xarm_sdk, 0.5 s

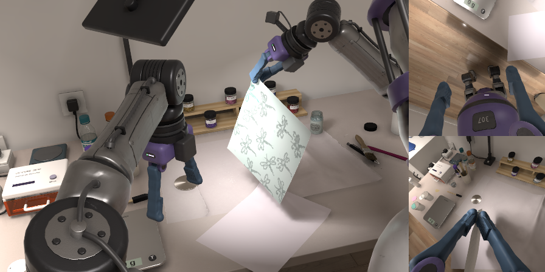R 526 -453 1104, 73 0 -69, -35 -86 -37, 1. L 477 -49 1048, 0 0 -100, 0 -100 0, 100. Camera 46 442 1519, 51 -71 -49, -83 -55 -9
right.set_servo_cartesian([525.7, -452.9, 1104.1, -151.4, -38.4, -41.0])
right.set_gripper_position(10)
left.set_servo_cartesian([476.8, -48.9, 1048.3, 180.0, 0.1, 0.0])
left.set_gripper_position(850)

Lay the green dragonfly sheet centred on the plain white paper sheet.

right.set_servo_cartesian([486.7, -366.1, 1097.3, -148.2, -37.6, -36.0])
right.set_gripper_position(3)
